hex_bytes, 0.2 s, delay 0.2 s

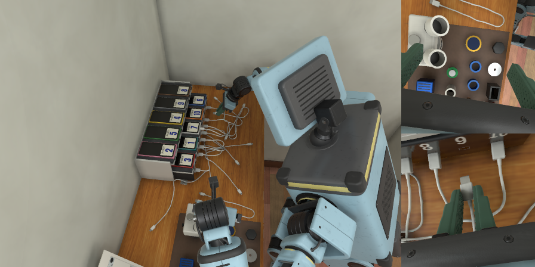R 43 1079 993, -52 86 3, 7 1 100, 15. L 16 847 355, 9 91 40, 97 0 -24, 110. Base. Camera 1125, -4 78 62, 100 5 0

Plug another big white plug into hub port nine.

8348038257FC7F681CFFF80080080080080080000E800800800
